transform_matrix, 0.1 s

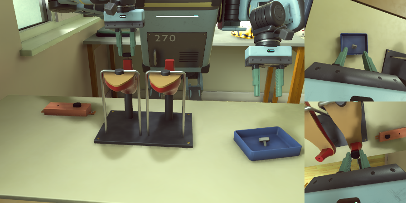R 548 -156 224, 1 2 -100, -3 -100 -2, 26. L 664 239 144, 49 -1 -87, -1 -100 0, 46. Base. Camera 1387 -18 436, -91 -7 -41, -7 100 -1
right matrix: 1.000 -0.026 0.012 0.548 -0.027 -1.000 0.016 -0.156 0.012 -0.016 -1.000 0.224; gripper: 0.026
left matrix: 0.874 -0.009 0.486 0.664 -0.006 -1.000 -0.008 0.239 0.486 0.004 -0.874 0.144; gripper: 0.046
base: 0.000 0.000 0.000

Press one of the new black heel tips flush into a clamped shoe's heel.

right matrix: 1.000 -0.026 0.009 0.548 -0.027 -1.000 0.015 -0.156 0.008 -0.015 -1.000 0.214; gripper: 0.016
left matrix: 0.875 -0.009 0.484 0.665 -0.006 -1.000 -0.009 0.239 0.485 0.005 -0.875 0.144
